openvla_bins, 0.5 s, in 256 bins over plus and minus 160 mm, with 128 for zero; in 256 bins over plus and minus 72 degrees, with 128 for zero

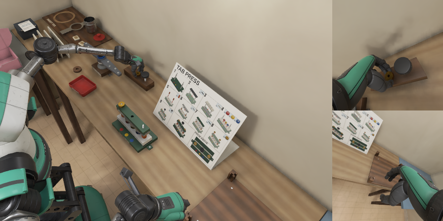R 8 307 796, 0 65 76, 91 -31 26, 50, tips 15 14 124, 24 79 126, 7 79 126, -10 40 66, -21 39 59. L -160 -212 1495, -1 64 76, -56 63 -54, 21, tips 15 -27 124, 23 -64 125, 6 -63 125, -10 -40 61, -21 -39 54. Base. Camera 1064, 0 -64 -77

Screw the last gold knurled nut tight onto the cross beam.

128 128 128 128 128 128 133 128 128 128 128 128 128 128 128 128 128 128 128 128 128 128 129 113 102 128 128 128 17 128 125 127 128 129 128 128 129 128 128 127 127 127 127 126 128 128 128
